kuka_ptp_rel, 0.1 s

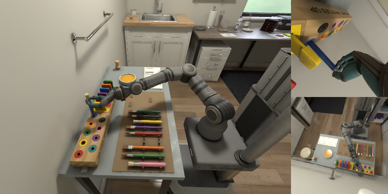R joints 63 68 88 95 -38 -4 -122, 683 15 156, 99 -13 1, 13 99 -3, 10, tips 13 28 104, 19 51 105, 5 51 105. Torso joints 328. Base. Camera 424 461 577, 1 -75 -66, -100 -2 1

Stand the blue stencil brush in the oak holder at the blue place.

PTP_REL {A1 0.18, A2 1.24, A3 -0.44, A4 0.61, A5 -0.87, A6 -0.62, A7 -0.43}
GRIP(0.0)
